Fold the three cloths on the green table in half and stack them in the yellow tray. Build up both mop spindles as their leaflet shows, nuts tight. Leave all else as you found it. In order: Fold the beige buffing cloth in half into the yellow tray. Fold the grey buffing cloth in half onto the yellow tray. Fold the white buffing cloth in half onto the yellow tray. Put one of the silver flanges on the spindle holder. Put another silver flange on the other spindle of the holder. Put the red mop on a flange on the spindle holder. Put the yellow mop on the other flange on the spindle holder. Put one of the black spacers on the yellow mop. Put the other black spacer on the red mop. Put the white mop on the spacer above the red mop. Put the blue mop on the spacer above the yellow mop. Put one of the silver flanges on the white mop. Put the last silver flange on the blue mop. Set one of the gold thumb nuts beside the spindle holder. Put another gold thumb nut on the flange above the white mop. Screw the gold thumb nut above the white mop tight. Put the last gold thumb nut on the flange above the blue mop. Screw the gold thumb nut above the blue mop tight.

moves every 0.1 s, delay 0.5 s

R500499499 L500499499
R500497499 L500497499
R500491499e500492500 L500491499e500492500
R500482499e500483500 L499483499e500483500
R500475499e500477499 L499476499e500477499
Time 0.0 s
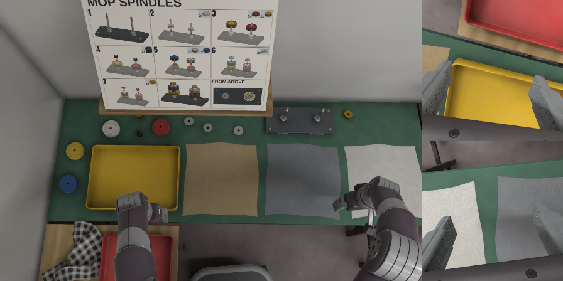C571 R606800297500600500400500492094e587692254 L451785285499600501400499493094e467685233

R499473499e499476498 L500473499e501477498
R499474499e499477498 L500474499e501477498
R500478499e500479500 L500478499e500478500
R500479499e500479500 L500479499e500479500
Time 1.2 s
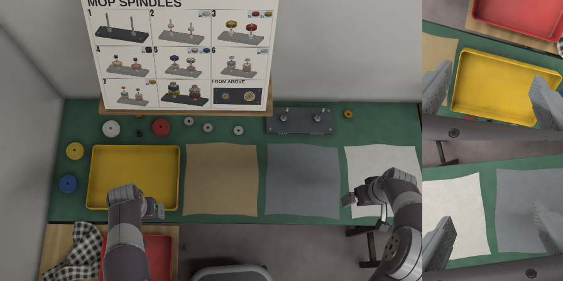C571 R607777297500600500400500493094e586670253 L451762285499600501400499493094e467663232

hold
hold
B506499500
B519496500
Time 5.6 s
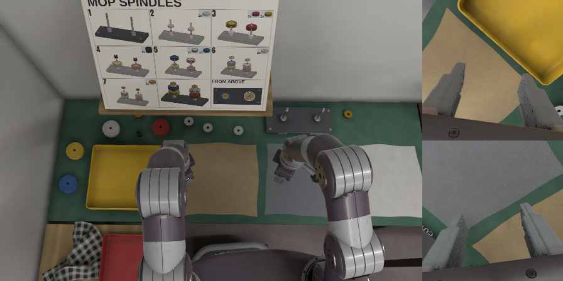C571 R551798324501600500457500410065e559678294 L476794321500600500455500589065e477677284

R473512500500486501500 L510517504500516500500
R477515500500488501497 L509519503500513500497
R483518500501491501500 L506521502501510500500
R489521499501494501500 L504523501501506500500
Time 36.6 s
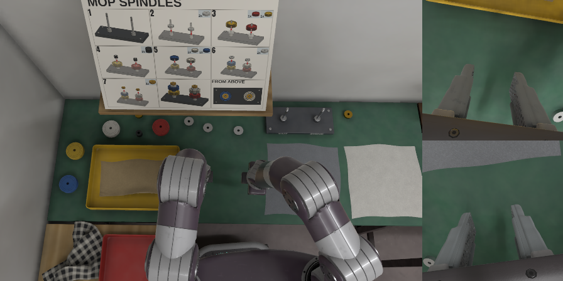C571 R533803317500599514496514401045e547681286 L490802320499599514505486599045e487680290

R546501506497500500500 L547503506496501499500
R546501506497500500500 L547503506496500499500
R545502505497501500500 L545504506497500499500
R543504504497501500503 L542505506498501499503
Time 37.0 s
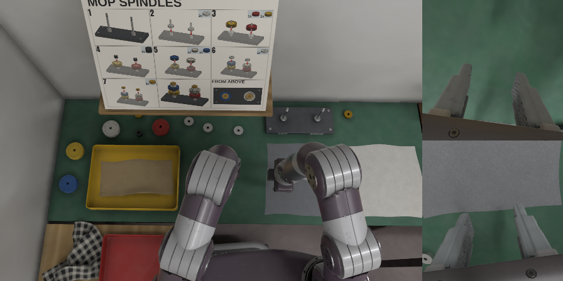C571 R555804319499600509494509401050e562679298 L513804322499600509505491599050e503684291

R538508502497500500500 L536508505498501500500
R532511502 L531511504
R526514501499500499500 L525514502
R521516501 L520516501
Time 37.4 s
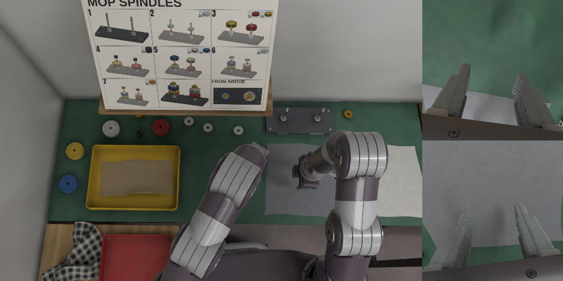C571 R572805321500600504494504400053e573680301 L530805324500600503506497600053e512689291

R515517500 L514516500
R510516500 L510515500
R506514499 L506513500
R502512499 L503511500500500499500
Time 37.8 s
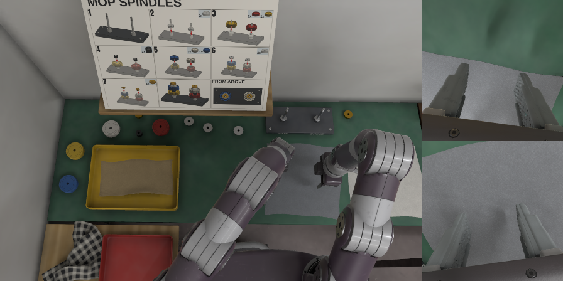C571 R590810322499600500493500400056e588685304 L548809326499600500507500600056e522699291

R500508499 L500507499
R499504499 L499503500
L499501499
hold
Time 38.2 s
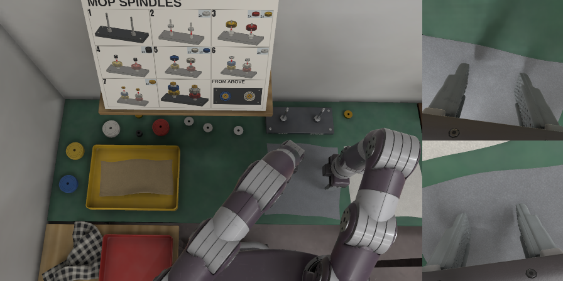C571 R596817322499600500493500400056e592692307 L554816326499600500507500600056e526706292

hold
hold
hold
hold
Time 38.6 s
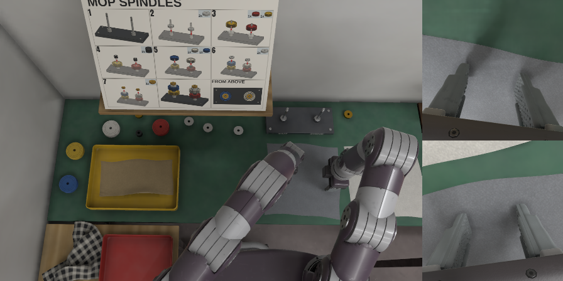C571 R597820322500600500493500400056e593694308 L554819327500600500507500600056e526708293

R498499499 L497499499
hold
R498499499
hold
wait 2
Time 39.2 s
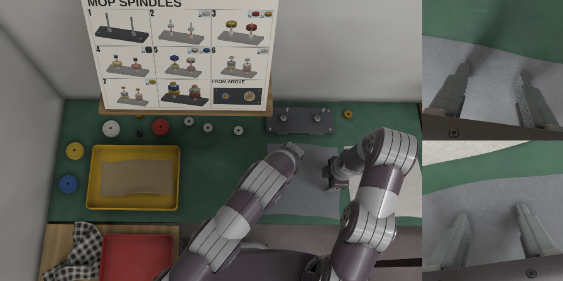C571 R597820322500600500493500400056e593694308 L554819326500600500507500600056e526708293

R499500500 L498500499
R498502500 L498502498
R498502499 L498503498
R498502499 L498503498
hold
R499500499
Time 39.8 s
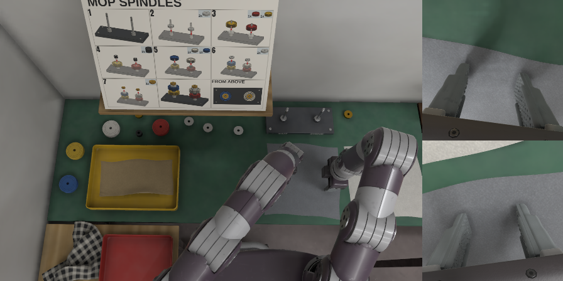C571 R596820322500600500493500400056e593694308 L554819326500600500507500600056e526708293

hold
hold
hold
R499500499 L499500499
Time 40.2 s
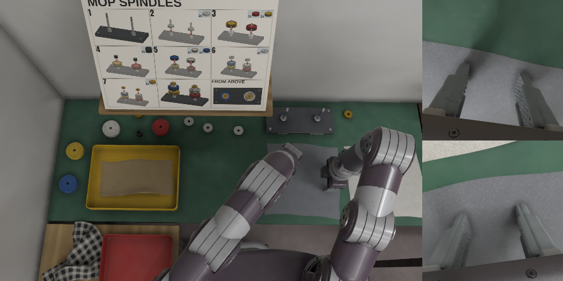C571 R596822322500600500493500400056e592695309 L553821326500600500507500600056e526709293

R499501499 L499501499
R499501499 L499502499
R499502499 L499503499
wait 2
L499502499
R499501499500500500493 L499502499499500500493
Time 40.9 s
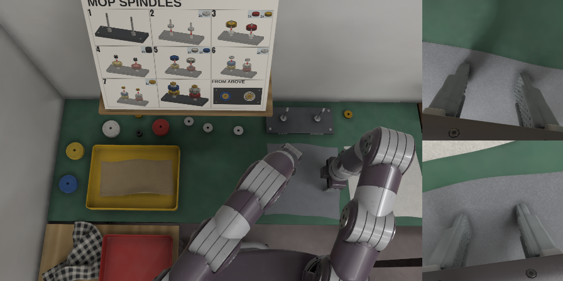C571 R596822322500600500493500400056e592696309 L553821326500600500507500600056e526709293

hold
L499502498
R499502499
R499501499500500500495 L499502497500500500496
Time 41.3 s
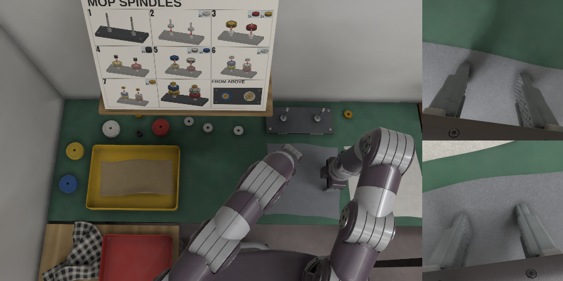C571 R596822322500600500493500400056e592696309 L553821326500600501507499600056e526709293

hold
R499501499500500500494 L499502498499500500493
hold
R499502499500500500494 L499502498499500500495
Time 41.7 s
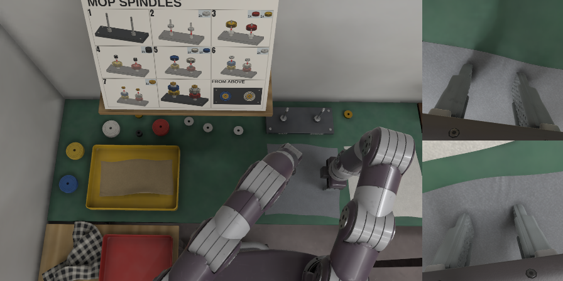C571 R596822322500600500493500400050e592696309 L553821326500600501507499600049e526709293

hold
R500501499500500500494 L498502498500501500494
hold
R499501498500500500495 L498502497499500500495
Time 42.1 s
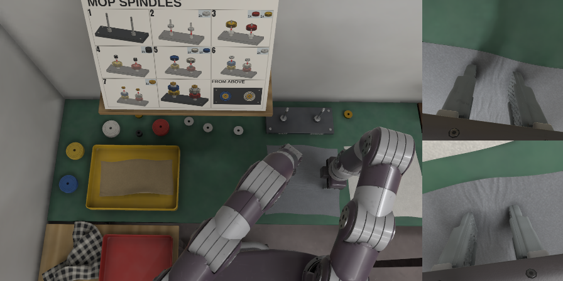C571 R596822322500600500493500400041e592696309 L553821326500600501507499600040e526709293

R499502498
R499502498500500500494 L499502498499500500494
R499501498
R499501498500500500494 L499502498500500500494
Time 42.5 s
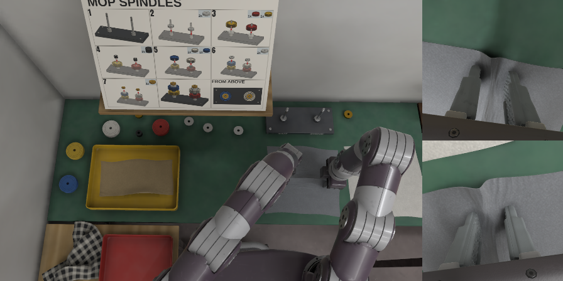C571 R596822323500600500493500400030e592696309 L554821326500600501507499600030e526709293

hold
R499502499500500500492 L498502498500500500492
R499502499500500500492 L498502498499500500492
hold
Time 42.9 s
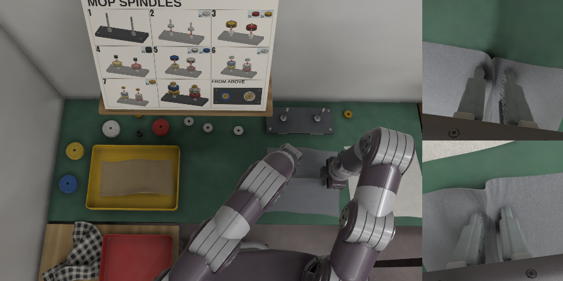C571 R596822322500600501493501400021e592696309 L554821326500600500507500600021e526709293

R499501499 L499502499500500500495
hold
hold
R499502499
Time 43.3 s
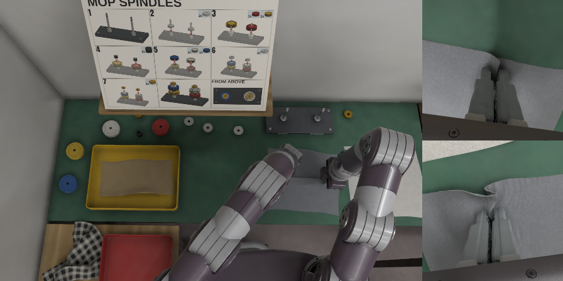C571 R596822322500600501493501400007e592696309 L553821326500600501507499600007e526709293

hold
hold
R499501499
hold
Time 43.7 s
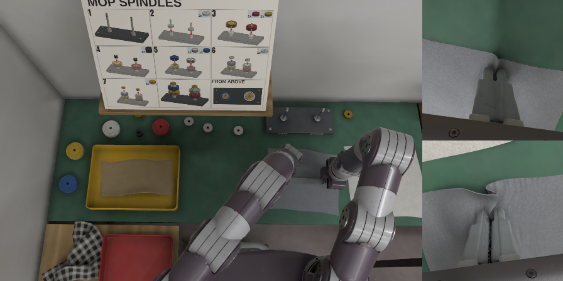C571 R596822322500600501493501400007e592696309 L553821326500600501507499600002e526709293

hold
R499502499
hold
hold
hold
R499501499
hold
hold
R499502499
hold
hold
hold
R499501499
hold
hold
R499502499
hold
hold
hold
R499501499
hold
hold
R499502499
L499501499
hold
L499502499
R499501499
hold
hold
R499502499
hold
hold
hold
R499501499
hold
hold
R499502499
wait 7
R499499499 L499500499
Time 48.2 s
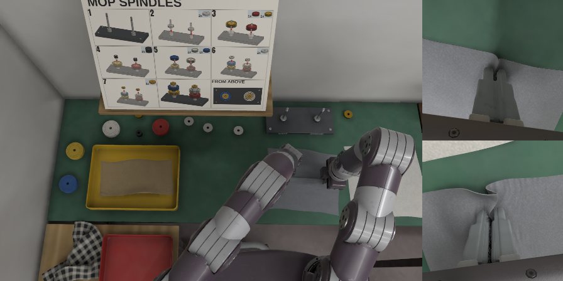C571 R596822322500600501493501400007e592696309 L553821326500600501507499600002e526709293

R499495499 L499497499
R500490499500500500495 L499491499
R500486499 L499487499
R499485499 L499485498
R499485499 L498486498
R499488499 L499488500
R500491500 L499492500
L499495499
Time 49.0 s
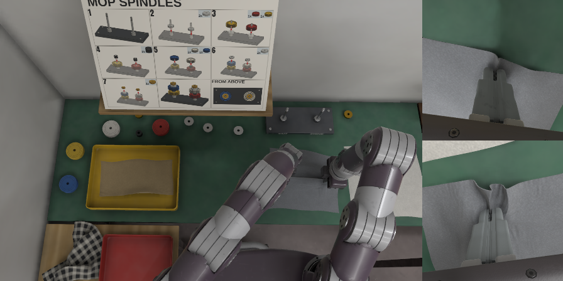C571 R596819322500600501493501400002e592693307 L554818326500600501507499600002e525706292

L499498499
hold
hold
hold
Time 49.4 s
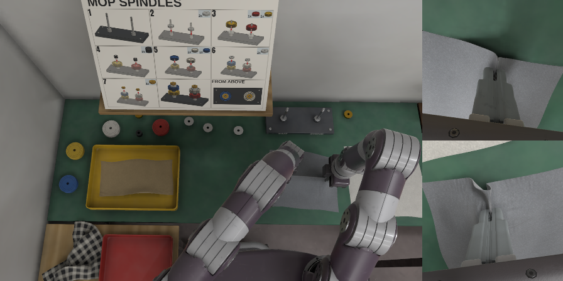C571 R596814322500600501493501400002e591689305 L553814326500600501507499600002e525703292

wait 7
R500497499 L499497499
R500495499 L499495499
R499492499501500500500 L499492499501501500500
R499488499502500500500 L499489499502501500500
R499484499503500499500 L499485499503500500500
R500481499504501499500 L499481499504500500500
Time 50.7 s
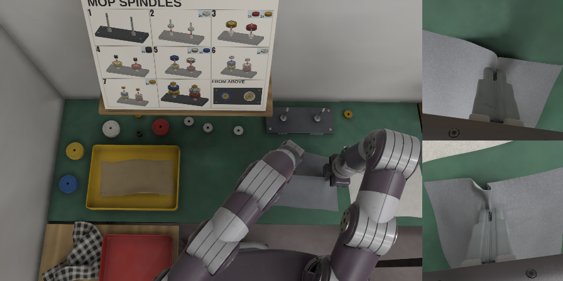C571 R596814322500600501493501400002e591689305 L553813326500600500507500600002e525703291

R499479498504501500500 L499479499504501500500
R499477499504500500500 L499477499505501500500
R498476500505500499500 L497476499505501500500
R495477500505500499500 L495477500505501500500
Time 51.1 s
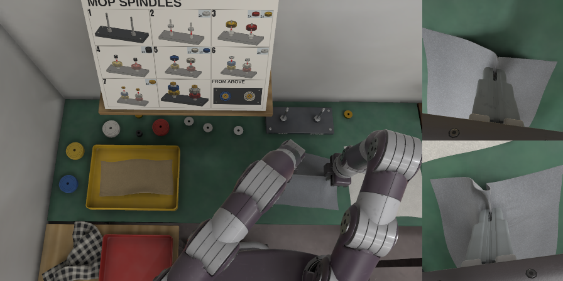C571 R596811322500600502493502400002e591686303 L553811326500600502508498600002e524700290

R492478500506500500500 L491478501505500500500
R489478501506500500500 L488478501506500499500
R485479502507500500500 L484479501507500499500
R481480502507500499500 L481480501507499500500
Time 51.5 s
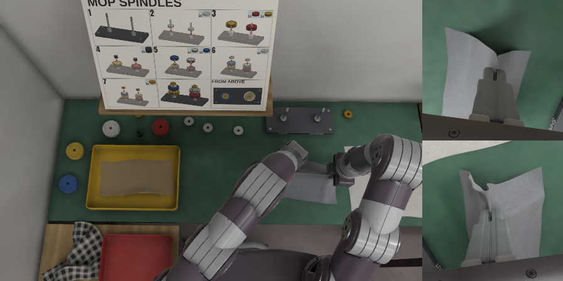C571 R596801322500600509492509401002e589677295 L553801326501600509508491599002e522691286

R478480502507500499500 L478480501507499500500
R476481503507499500500e479503455 L476481502508499500500e491488494
R474483504507499500500 L474484502507499500500
R473485503506499499500 L472486501506499500500
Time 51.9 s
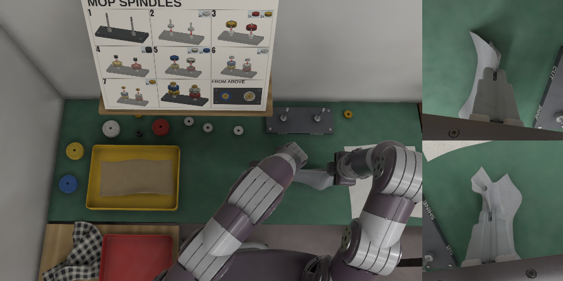C571 R593793323501599516492516402002e586671289 L550793327502599516509484598002e519684283

R469486504505499499500 L469488503505499500500
R466491505504500500500 L466492504504499501500
R464495506503500500500 L464495504
R462497504502499500500e485508491 L462496503502499501500e489496501
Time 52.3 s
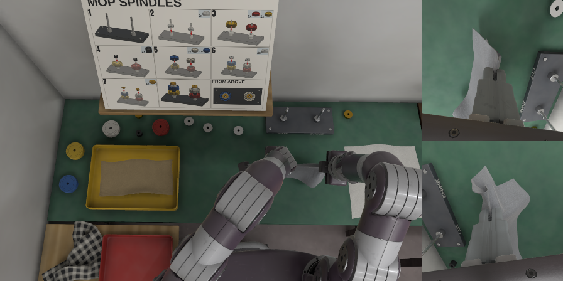C571 R583785325501596527493527404002e576668274 L541784328503596527507473596002e511674277

R461498504502499500500 L461498503502499500500
R461499505e485504503 L461499503
R461500505501499500500e483502508 L461499503501499500500
R461500505501499500500e483502509 L461498504
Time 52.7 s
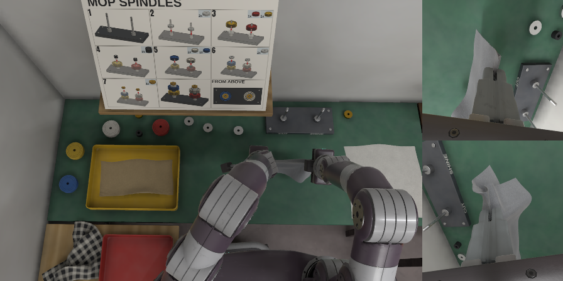C571 R570780327502594534494534406002e570668268 L528780329503594534506466594002e503669276

R461500505 L461499504501499501500
R461499505502499500500 L461498504502499501500
R461499504 L462498504
R461499504 L461497504
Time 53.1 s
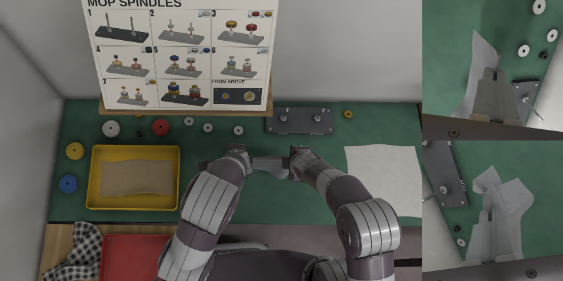C571 R554779329502593536495536407002e564670268 L512780331503593535505464593002e494667277

R461500505501499501500 L461498504501499501500
R461499506 L462499504
R461499506502499500500 L462498504502498500500
R461499505 L462497504
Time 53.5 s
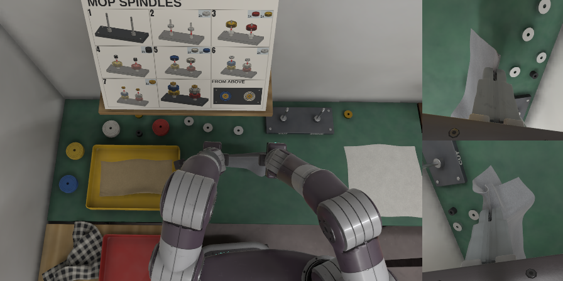C571 R538780331502593537496537407002e556673270 L496780333503593537505463593002e485667278

R462499505 L462497504
R461499505501499501500 L462498504501499501500
R461499506502499501500 L462498504
R462499505502499500500 L463498504501499500500
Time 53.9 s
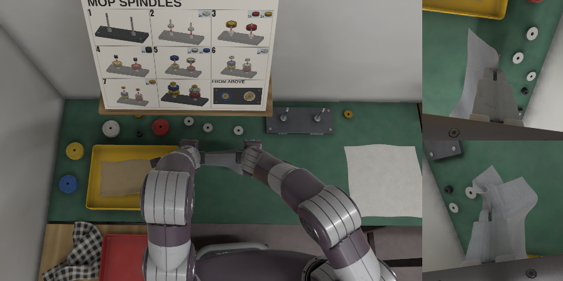C571 R522779333501592538497538408002e548676273 L479780335502592538504462592002e477666279

R462499505 L463498504
R463500505501499500500 L464499504501499500500
R464500505 L465500504
R466500504502499501500 L466499504
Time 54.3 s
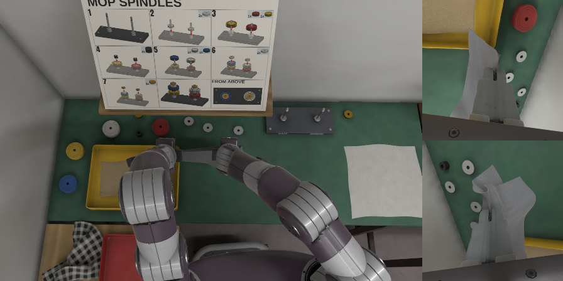C571 R507779335501592539498539408002e542679275 L465780337502592540503460592002e470667280

R468500504 L468500503
R470500503 L470500502
R471501503 L472501502
R472502503 L472501503
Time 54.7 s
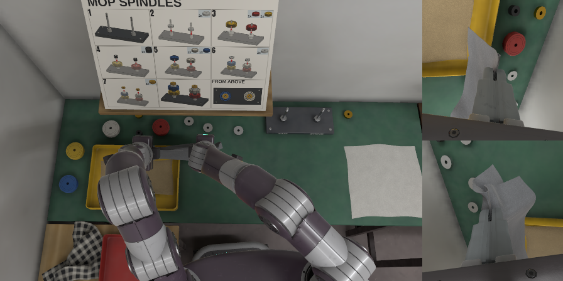C571 R491779338501591540499540409002e532685277 L449780339502591541501459591002e461668280

R472502502 L472501503
R472501502 L472501502
R474501502 L475501502
R477501502 L478501502
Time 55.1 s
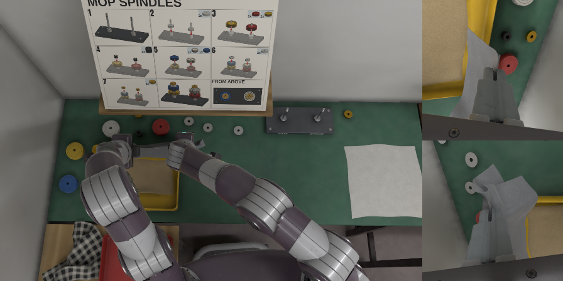C571 R477780339500591542499542409002e524691279 L435780340501591541501459591002e453671281

R481500502 L482500501
R485500501 L486500500
R491500500 L490499500
R495499500e495505502 L494499501
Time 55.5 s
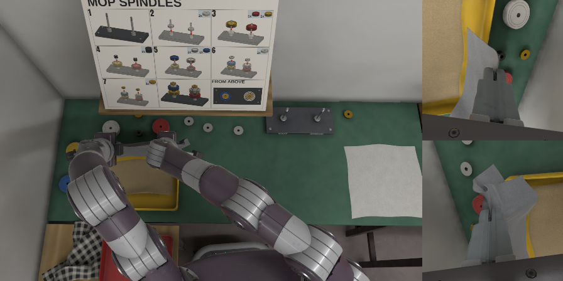C571 R465781341500591541499541409002e517699281 L422781342501591541501459591002e446675281

Re496502501 L498499500501499500500
R500499499
hold
hold
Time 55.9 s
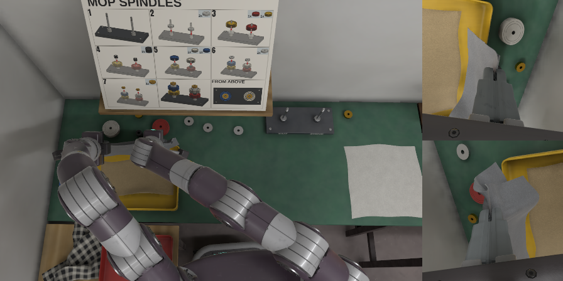C571 R456781342500591541499541409002e511706282 L414782343501591541501459591002e442678282

hold
hold
R503499499 L502499499
L503498499
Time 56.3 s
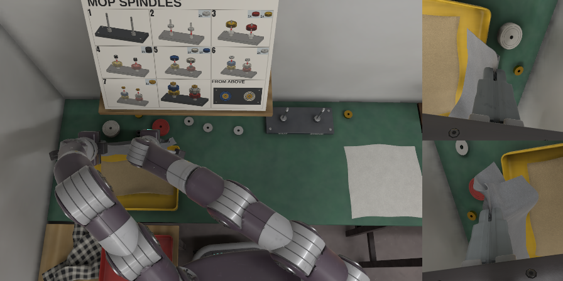C571 R454782342500591542500542409002e510708282 L412782343501591542501458591002e440678282

R503499499 L503498499
hold
hold
hold
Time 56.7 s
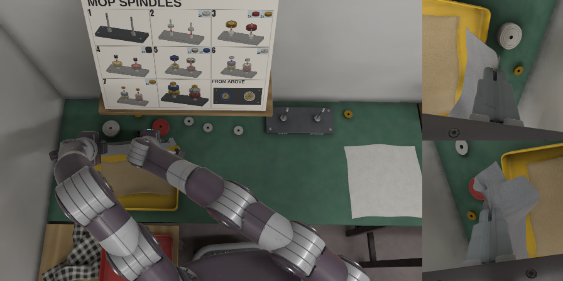C571 R454782342500591542500542409002e510707282 L412782343501591542501458591002e440678282

hold
hold
hold
R501500500 L501500500
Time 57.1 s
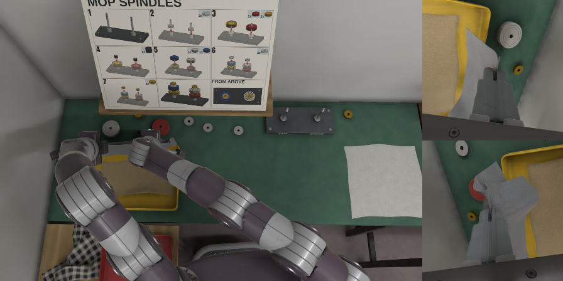C571 R455782342500591542499542409002e510707282 L412782343501591542501458591002e441678282

R501502502 L501502501
R501506505 L501505504
R501509506 L500507506
R501512508 L500509507
R500512509 L500511508
R500514508e496514507 L500512507501500501500
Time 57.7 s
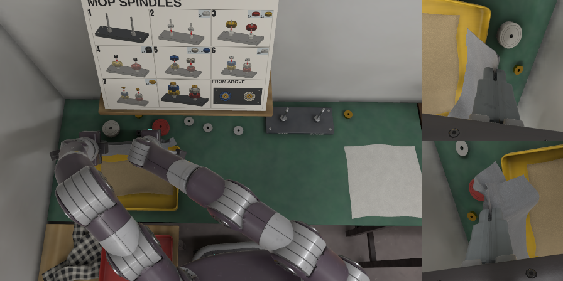C571 R455782342500591542500542409002e510708282 L412782343501591542501458591002e441679282

R501513506e497512506 L501512505
R501513503e497511504 L501511502
R501512500 L501512499
R501511496 L501511497
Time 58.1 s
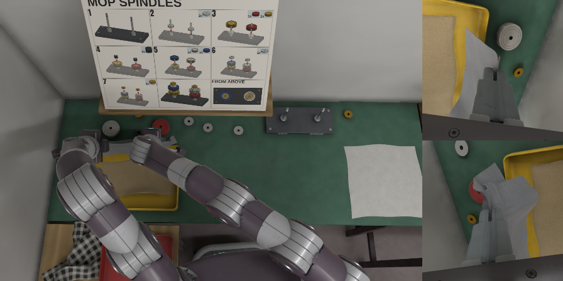C571 R455786345500591542500542409002e510711284 L412785346501591542500458591002e440681284

R501511493 L501510494
R501509491 L501508491
R502508489 L501507489
R502507488 L501507488
